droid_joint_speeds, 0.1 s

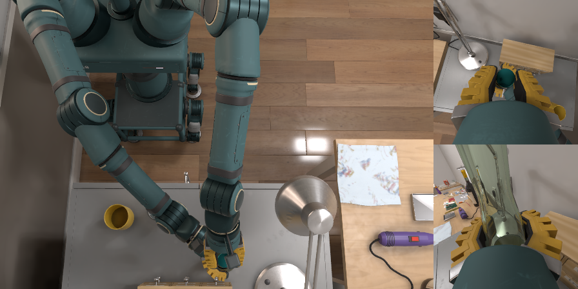R joints -19 96 18 39 119 25 16, 745 324 175, 60 80 -8, 80 -60 0, 48. L joints 11 35 5 87 132 -21 28, 726 300 303, 64 5 -77, 6 -100 -1, 27. Torso joints 156. Camera 683 274 1168, -25 1 -97, 0 100 1

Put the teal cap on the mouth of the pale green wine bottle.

[0.01, -0.01, 0.00, 0.01, 0.00, 0.01, 0.00, 0.56, 1.04, 0.27, 1.35, -0.26, 0.50, -0.41, -1.85, 0.92, 0.000]
